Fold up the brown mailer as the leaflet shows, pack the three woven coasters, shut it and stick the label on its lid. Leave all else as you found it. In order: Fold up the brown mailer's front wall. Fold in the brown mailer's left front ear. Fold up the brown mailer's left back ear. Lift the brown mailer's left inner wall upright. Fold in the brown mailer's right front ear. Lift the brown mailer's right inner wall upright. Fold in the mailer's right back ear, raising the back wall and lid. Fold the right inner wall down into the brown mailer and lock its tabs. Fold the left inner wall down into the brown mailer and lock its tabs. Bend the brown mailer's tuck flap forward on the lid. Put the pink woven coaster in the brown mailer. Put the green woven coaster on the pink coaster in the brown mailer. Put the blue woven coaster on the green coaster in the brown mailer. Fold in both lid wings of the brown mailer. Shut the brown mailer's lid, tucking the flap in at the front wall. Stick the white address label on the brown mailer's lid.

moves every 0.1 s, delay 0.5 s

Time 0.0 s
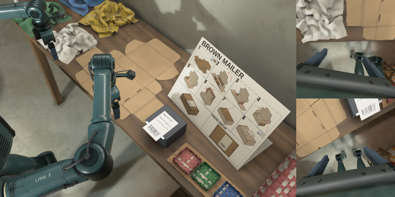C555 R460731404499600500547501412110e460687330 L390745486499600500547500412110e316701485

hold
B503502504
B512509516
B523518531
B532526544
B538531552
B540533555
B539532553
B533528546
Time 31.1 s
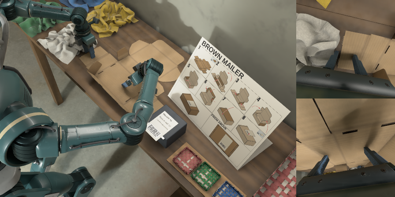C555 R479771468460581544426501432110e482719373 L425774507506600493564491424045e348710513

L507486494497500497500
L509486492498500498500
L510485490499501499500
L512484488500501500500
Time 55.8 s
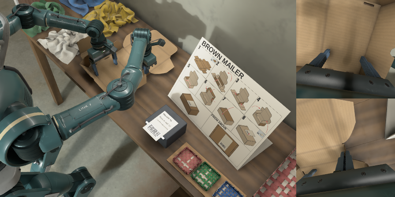C555 R492764471506600504562500422003e473705397 L446774483510599486422499438095e367714505

R480508488501498499500
R481511488501498499500
R483514489500498500500
R485516491499498500500
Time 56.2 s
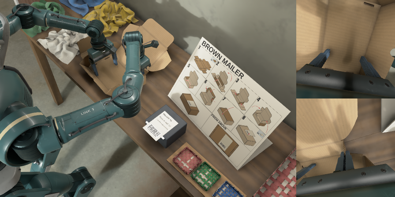C555 R487761466511599509562500422003e478702388 L446774483510598486421499439095e367714505

R489514495
R494511498
hold
hold
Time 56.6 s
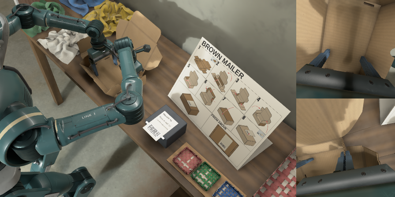C555 R481762462517598514562501422003e481701381 L446774483510598486421499439095e367714505

R491513493498501502490
R486516486499502502500 L500512502500497500506
R487515487498501502500 L499493502502498501500
R493510492497501503500 L497471503503499502500
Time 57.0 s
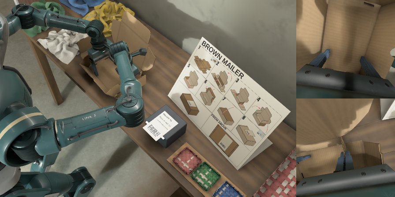C555 R478763460518597515563500422003e482701379 L446774483510598486421499439095e367714505

L496451505504500502500
L490450511506501503500
L481469524508501505500e491476506
Re501501501 L475491534508500507500e485485508
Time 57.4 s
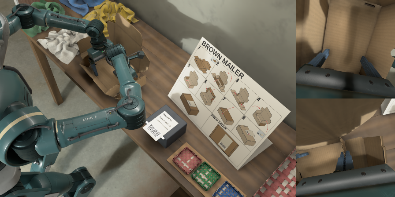C555 R475766457519597516562501421003e482702378 L446774484510598486421499438100e367714505

L482508526505500505500
L494516510502500502492
L501516500
L501519498500500500482
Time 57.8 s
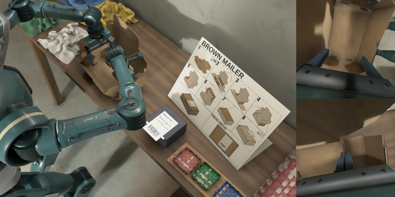C555 R475766456518597515561501421002e483702377 L443756487506600493420501439101e367705506

L502520497
R498507498498500502522 L503521497501500499480
L503521497
L502520497501499498484
